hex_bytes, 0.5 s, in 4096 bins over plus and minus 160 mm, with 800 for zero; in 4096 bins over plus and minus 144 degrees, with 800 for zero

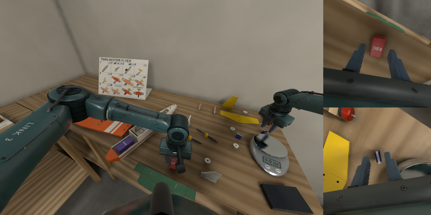R 564 448 399, 25 97 8, 31 -1 -95, 29. L 51 457 225, 1 100 1, -98 1 20, 45. Base. Head 0 38. Camera 495, 0 62 79, 100 0 0

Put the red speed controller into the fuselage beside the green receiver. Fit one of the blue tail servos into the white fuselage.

7C28038EE800800800BC38048088E07FD8047FD986800800800800800
